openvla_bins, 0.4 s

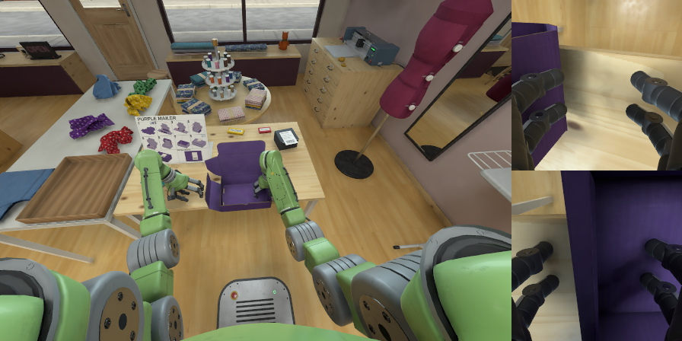R 57 113 871, -1 60 80, -100 7 -7, 84, tips 18 -48 147, 18 52 146, -18 52 147, -18 -47 146. L -284 109 781, 34 55 76, -94 27 22, 60, tips 18 39 147, 18 -38 147, -18 -38 146, -18 39 147. Base. Camera 777, 0 -61 -79

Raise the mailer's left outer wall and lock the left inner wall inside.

128 128 128 128 128 128 140 128 128 128 128 128 128 128 129 128 128 128 128 168 122 125 128 126 130 122 128 128 128 128 128 128 128 128 128 128 128 128 128 128 128
